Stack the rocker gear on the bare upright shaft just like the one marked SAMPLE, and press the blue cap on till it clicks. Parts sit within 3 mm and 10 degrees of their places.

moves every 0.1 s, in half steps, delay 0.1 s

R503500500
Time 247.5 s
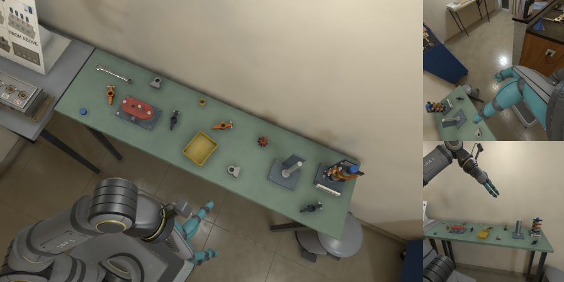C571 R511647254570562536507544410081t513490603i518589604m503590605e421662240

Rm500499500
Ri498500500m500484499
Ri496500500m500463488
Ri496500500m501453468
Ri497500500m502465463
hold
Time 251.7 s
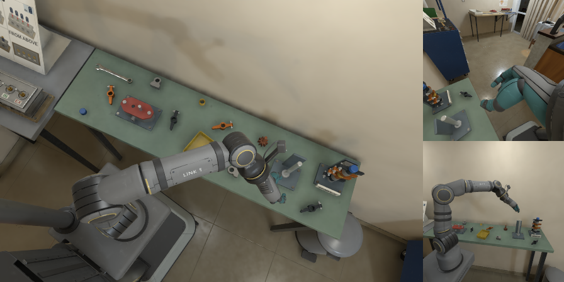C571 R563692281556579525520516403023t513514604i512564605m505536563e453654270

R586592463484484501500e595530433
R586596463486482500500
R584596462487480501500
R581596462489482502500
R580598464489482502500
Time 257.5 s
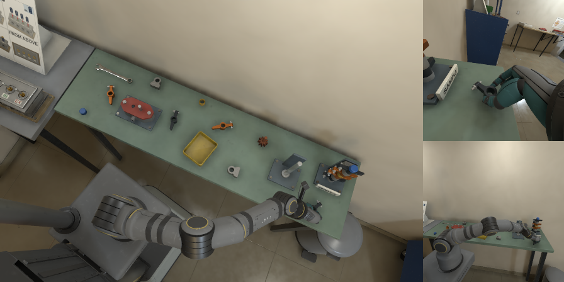C571 R611764274538585537570500428011t513523604i514556605m505538553e505696250

R500500493500458500500
R502500494501460498500
R501502496501464498500
R501504496501468498500
R500510497500478500500
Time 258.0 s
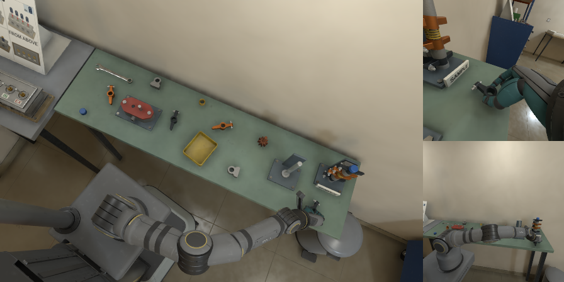C571 R611764273525585547588500453011t513523604i514556605m505538553e504701241

R500514497500486500500
hold
hold
hold
hold
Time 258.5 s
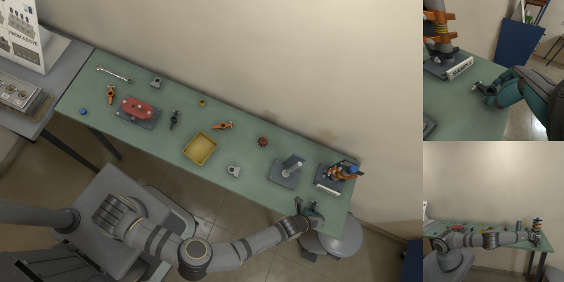C571 R611767273520584550593500463011t513523604i514556605m505538553e504707237

hold
R499500502
hold
R499500502
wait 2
Rt501508498i500492498
Rt499500500i500499500
Rt500499500i500501500
Rt500499500i501501500
Rt500498500i500502500
Rt500498500i500502500
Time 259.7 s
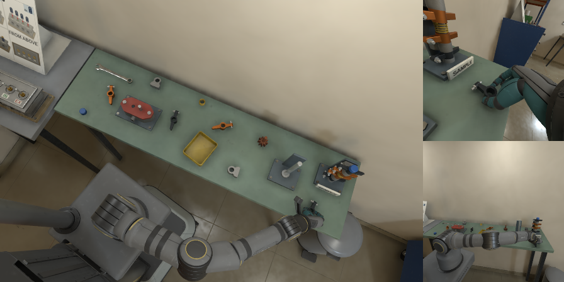C571 R611767273520584550593500463015t513521604i514559605m505538553e504706237

Rt500496500i500503500
Rt500496500m500499503
Ri500502500m500500505
Rm500500505
R500492500i499501500m500500505
R498478499m500499504
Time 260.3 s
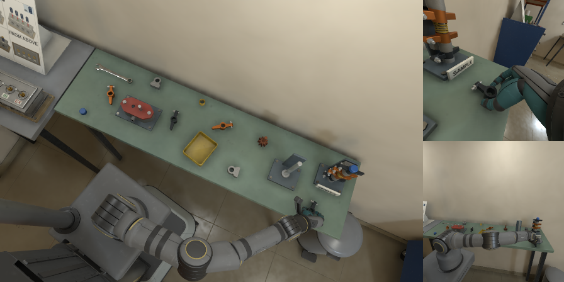C571 R611767273520584550593500463020t513517604i513562605m505537558e504706237

R496462495500506500500t500498500i499502500
R493450493500514500500i500502500m500500502
R487450493500526500500t500498500e486438512
R483454496500540500500e485424531
R480462498499554502500e485422548
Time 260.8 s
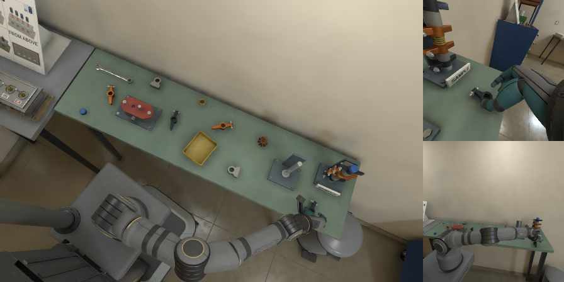C571 R610759271524584548590500456023t513515604i513564605m505536562e502699238

R478468499499564502500
R476474500500568500500
R473484503500570500500
R473496503498566499500
R475508507498562499500
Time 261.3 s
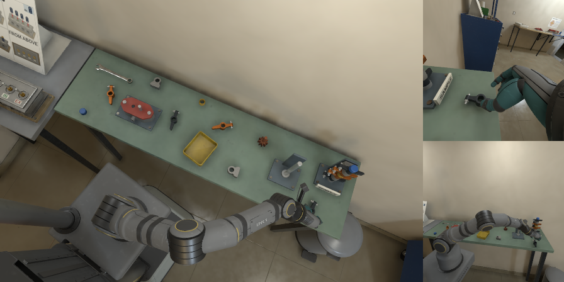C571 R605752270542584533561501421023t513514604i513564605m505537562e499685250

R483520507500550500500
R493532507499536502500e525530527
R501532506499522502500
R502522504
hold
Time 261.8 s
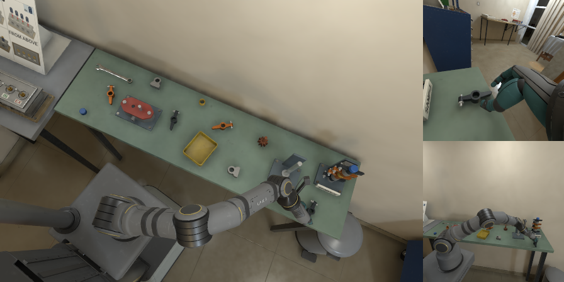C571 R602757271551584516529500404023t513514604i513564605m505537562e503688258

hold
hold
R515508503
R530518507500498500500
R540534509
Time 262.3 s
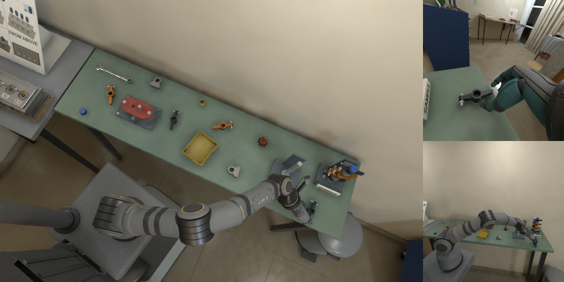C571 R604758271552584515528500404023t513514604i513564605m505537562e504689258

R536542508500498500500t500503500i500497500
R524540507t500505500i500495500
R514530505t500505500i500495500
R506516502t500504500i500495500
Rt500504500i500495500
